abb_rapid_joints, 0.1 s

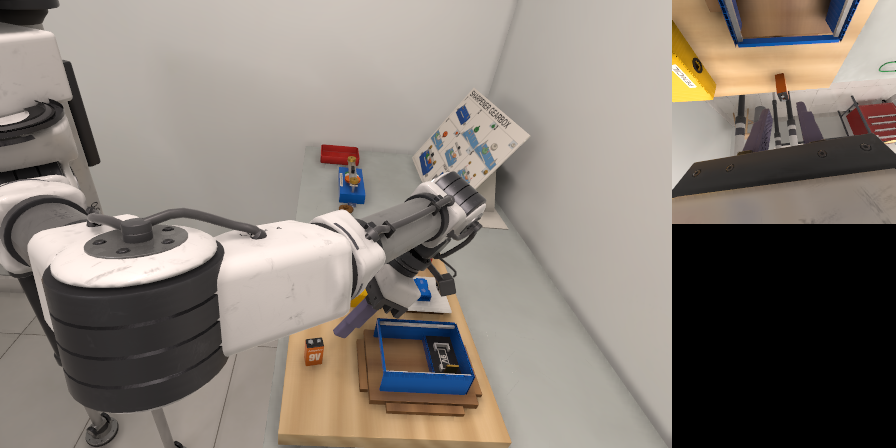R joints 28 105 -97 99 124 -107 37, 621 120 128, -47 -29 -84, 54 -84 -1, 35. Torso joints 648. Base. Camera 709 -252 546, -24 80 -56, 93 34 9
MoveAbsJ [28.3,104.9,-97.5,99.3,123.9,-107.1,37.4], vmax, fine, tool0;
g_MoveTo 35.1;
Set_torso [647.9];
Set_base [0.0,0.0,0.0];

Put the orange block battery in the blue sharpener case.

MoveAbsJ [28.4,104.7,-97.5,99.2,123.4,-107.4,36.8], vmax, fine, tool0;
g_MoveTo 32.1;
Set_base [0.0,-0.3,0.0];
